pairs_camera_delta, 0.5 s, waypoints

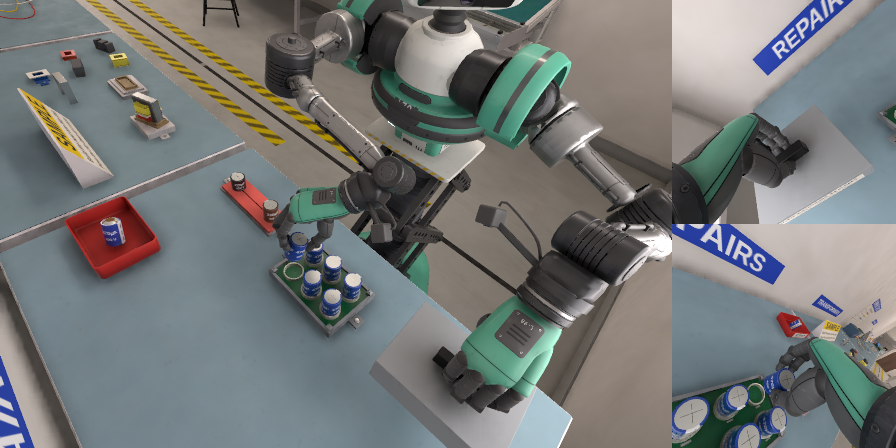R -71 36 638, -32 63 71, -95 -22 -23, 25, tips 16 25 124, 25 65 125, 3 66 125, -10 43 56, -22 42 51. L 162 192 451, -10 66 75, 72 -47 51, 11, tips 16 -32 124, 21 -58 126, 4 -58 126, -13 -57 122, -28 -54 109. Base. Camera 1453, 10 -66 -74

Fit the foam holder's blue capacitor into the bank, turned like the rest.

R: position x=-2 y=+27 z=+24 rotation rx=-0.4 ry=+0.4 rz=+0.3 grip=-15 thumb thumb_x=+3 thumb_y=+38 thumb_z=-17 index index_x=-3 index_y=-19 index_z=-7 middle middle_x=+1 middle_y=-21 middle_z=-9 ring ring_x=+0 ring_y=-1 ring_z=+0 little little_x=+1 little_y=+0 little_z=+0 | L: position x=+0 y=-2 z=+0 grip=-11 thumb thumb_x=+1 thumb_y=-17 thumb_z=-6 index index_x=-1 index_y=+12 index_z=-4 middle middle_x=+0 middle_y=+4 middle_z=-2 ring ring_x=+1 ring_y=+1 ring_z=+0 little little_x=+0 little_y=+0 little_z=+0 | base forward=+0 left=+0 turn_left=+0.0
